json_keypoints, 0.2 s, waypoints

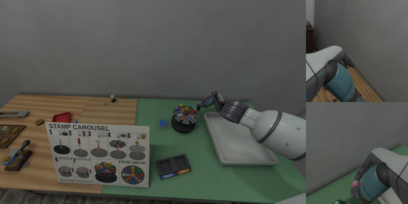R 634 -429 129, 56 37 -74, 53 -85 -3, 9, tips 22 37 153, 24 78 155, 9 56 78. L 536 504 559, 54 -55 -64, -69 -72 5, 83, tips 21 14 152, 22 -126 154, 8 -54 93. Base. Head -13 45. Camera 177 -18 678, 69 -16 -71, -22 -97 0
{"right": {"points": [567.1, -473.6, 218.0, 626.6, -416.3, 129.7, 642.0, -441.2, 128.8], "thumb": [22.1, 37.2, 152.5], "index": [23.9, 77.5, 154.7], "middle": [9.0, 56.1, 78.4]}, "left": {"points": [471.5, 570.6, 635.5, 500.3, 466.9, 561.5, 571.6, 541.4, 556.7], "thumb": [21.4, 13.7, 151.9], "index": [21.8, -125.5, 154.1], "middle": [8.2, -54.2, 93.4]}, "base": [0.0, 0.0, 0.000], "head": [-0.226, 0.786]}

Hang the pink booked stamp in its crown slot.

{"right": {"points": [526.5, -475.9, 217.4, 589.5, -424.6, 128.5, 599.4, -441.9, 127.8], "thumb": [23.9, 46.9, 149.9], "index": [25.2, 68.0, 152.1], "middle": [9.0, 56.1, 78.3]}, "left": {"points": [472.1, 570.6, 635.4, 500.7, 466.9, 561.2, 572.2, 541.8, 556.4], "thumb": [21.3, 13.5, 151.9], "index": [21.6, -129.5, 152.5], "middle": [8.2, -54.2, 93.3]}, "base": [0.1, 0.1, 0.000]}
